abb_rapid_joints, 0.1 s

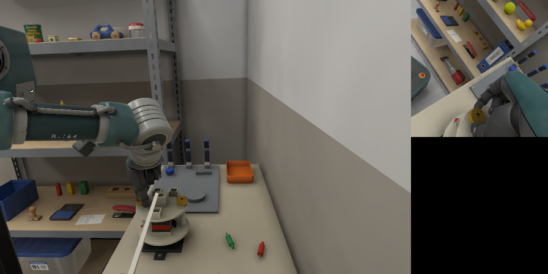R joints 43 80 -61 107 116 -66 -81, 379 -275 102, -1 1 -100, -9 100 2, 8, tips 9 31 124, 16 63 125, 7 44 72, -10 41 64, -21 41 57. Torso joints 813. Base. Camera 389 -794 397, 26 92 -30, 96 -29 -4
MoveAbsJ [43.2,80.2,-60.6,107.3,116.4,-66.4,-81.4], vmax, fine, tool0;
g_MoveTo 8.0;
Set_thumb [9.0,30.5,123.8];
Set_index [16.3,62.9,125.2];
Set_middle [6.7,44.0,72.1];
Set_ring [-9.7,41.5,63.6];
Set_little [-21.2,40.6,57.1];
Set_torso [813.3];
Set_base [0.0,0.0,0.0];

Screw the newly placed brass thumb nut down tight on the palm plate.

MoveAbsJ [43.2,80.3,-60.6,107.3,116.4,-66.3,-81.3], vmax, fine, tool0;
g_MoveTo 0.0;
Set_thumb [17.0,33.5,122.8];
Set_index [15.3,60.0,124.2];
Set_middle [6.6,44.0,72.2];
Set_ring [-9.8,41.4,63.8];
Set_little [-21.7,40.6,56.3];
Set_base [0.2,0.0,0.0];
